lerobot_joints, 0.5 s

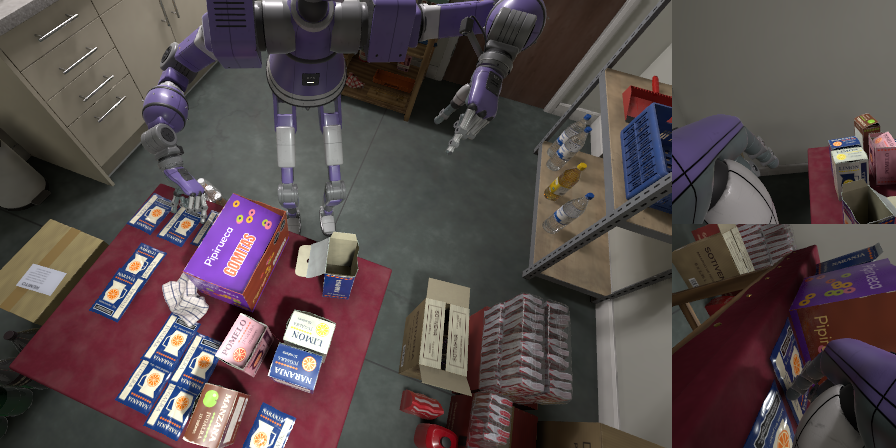R joints -11 38 29 118 80 -41 -94, 378 -387 14, 59 -27 -76, 46 88 5, 57, tips 14 -2 124, 15 96 126, 6 44 74, -10 40 66. L joints 35 96 20 122 106 -51 34, 460 245 391, 15 -46 -87, -96 14 -24, 72, tips 15 12 123, 15 -105 124, 7 -44 74, -10 -40 66. Torso joints 378. Base. Camera 930 -70 877, -49 11 -87, 12 99 7
{"right_j1.pos": -11.3, "right_j2.pos": 38.5, "right_j3.pos": 29.4, "right_j4.pos": 117.9, "right_j5.pos": 79.8, "right_j6.pos": -41.1, "right_j7.pos": -93.9, "right_grip.pos": 60, "right_thumb_x.pos": 14.3, "right_thumb_y.pos": -2.5, "right_thumb_z.pos": 124.0, "right_index_x.pos": 14.8, "right_index_y.pos": 96.2, "right_index_z.pos": 125.5, "right_middle_x.pos": 6.1, "right_middle_y.pos": 43.8, "right_middle_z.pos": 74.2, "right_ring_x.pos": -9.8, "right_ring_y.pos": 40.4, "right_ring_z.pos": 66.2, "left_j1.pos": 35.0, "left_j2.pos": 96.2, "left_j3.pos": 20.3, "left_j4.pos": 122.5, "left_j5.pos": 106.1, "left_j6.pos": -51.1, "left_j7.pos": 34.3, "left_grip.pos": 75, "left_thumb_x.pos": 15.1, "left_thumb_y.pos": 12.3, "left_thumb_z.pos": 123.0, "left_index_x.pos": 15.1, "left_index_y.pos": -105.5, "left_index_z.pos": 123.7, "left_middle_x.pos": 6.6, "left_middle_y.pos": -43.9, "left_middle_z.pos": 74.1, "left_ring_x.pos": -9.9, "left_ring_y.pos": -40.1, "left_ring_z.pos": 66.4, "t1.pos": 378.0, "forward.pos": 0.0, "left.pos": 0.0, "turn_left.pos": 0.0}

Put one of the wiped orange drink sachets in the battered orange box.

{"right_j1.pos": -10.1, "right_j2.pos": 38.2, "right_j3.pos": 27.2, "right_j4.pos": 115.4, "right_j5.pos": 79.9, "right_j6.pos": -40.0, "right_j7.pos": -96.0, "right_grip.pos": 45, "right_thumb_x.pos": 15.5, "right_thumb_y.pos": 3.2, "right_thumb_z.pos": 124.3, "right_index_x.pos": 15.0, "right_index_y.pos": 91.5, "right_index_z.pos": 125.3, "right_middle_x.pos": 6.1, "right_middle_y.pos": 43.5, "right_middle_z.pos": 74.1, "right_ring_x.pos": -9.8, "right_ring_y.pos": 39.7, "right_ring_z.pos": 65.9, "left_j1.pos": 34.3, "left_j2.pos": 97.1, "left_j3.pos": 20.3, "left_j4.pos": 122.3, "left_j5.pos": 106.5, "left_j6.pos": -50.2, "left_j7.pos": 34.2, "left_grip.pos": 75, "left_thumb_x.pos": 15.0, "left_thumb_y.pos": 12.0, "left_thumb_z.pos": 123.1, "left_index_x.pos": 15.5, "left_index_y.pos": -105.7, "left_index_z.pos": 124.2, "left_middle_x.pos": 6.6, "left_middle_y.pos": -43.9, "left_middle_z.pos": 74.0, "left_ring_x.pos": -10.1, "left_ring_y.pos": -40.2, "left_ring_z.pos": 66.2, "t1.pos": 377.8, "forward.pos": 0.0, "left.pos": 0.2, "turn_left.pos": 0.0}
